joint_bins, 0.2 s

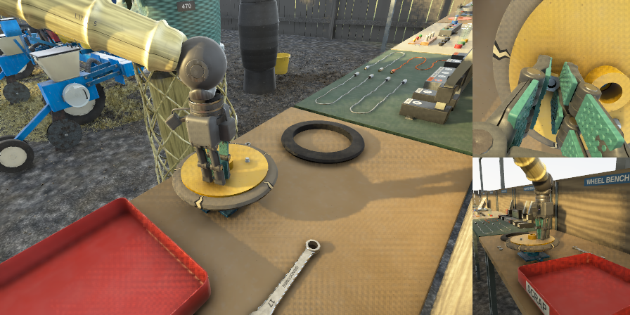R joints 97 37 61 100 -89 -65 21, 743 -142 112, 0 0 -100, -66 75 0, 12. Torso joints 800. Base. Camera 1199 -282 462, -77 32 -55, 42 90 -7

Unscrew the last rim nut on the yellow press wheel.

131 128 128 129 130 127 50 1 120 128 128 128
